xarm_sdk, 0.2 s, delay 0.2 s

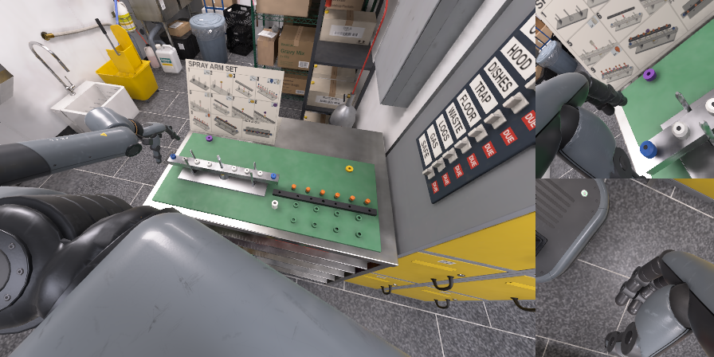R 13 -337 641, -78 0 -62, 62 1 -78, 32, tips 17 23 124, 26 71 125, 6 71 124, -15 71 121. L 336 599 1018, -1 0 -100, -96 -29 1, 96, tips 17 12 122, 29 -105 124, 6 -106 125, -13 -41 66. Base. Head 31 57. Camera 110 36 1559, 46 27 -84, 51 -86 0
right.set_servo_cartesian([13.3, -337.3, 641.3, -128.6, -0.3, 90.3])
right.set_gripper_position(280)
right.move_thumb(17.0, 22.7, 123.9)
right.move_index(25.7, 70.9, 124.7)
right.move_middle(5.6, 70.7, 124.2)
right.move_ring(-14.7, 71.1, 121.2)
left.set_servo_cartesian([335.8, 598.7, 1018.3, 179.6, 0.3, -73.0])
left.set_gripper_position(850)
left.move_thumb(17.3, 12.3, 122.0)
left.move_index(28.9, -104.9, 123.9)
left.move_middle(5.6, -106.0, 124.6)
left.move_ring(-13.1, -40.6, 66.2)
base.move(0.0, 0.0, 0.0)
head.move(30.5, 57.3)

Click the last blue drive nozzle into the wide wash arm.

right.set_gripper_position(275)
right.move_index(25.7, 70.7, 123.9)
right.move_middle(5.6, 70.0, 124.7)
right.move_ring(-15.0, 71.0, 121.3)
left.set_servo_cartesian([335.7, 598.8, 1012.2, 179.6, 0.3, -73.0])
left.set_gripper_position(796)
left.move_thumb(17.2, 1.6, 123.9)
left.move_index(28.4, -99.7, 124.9)
left.move_middle(5.6, -101.5, 125.3)
left.move_ring(-13.2, -40.6, 66.3)
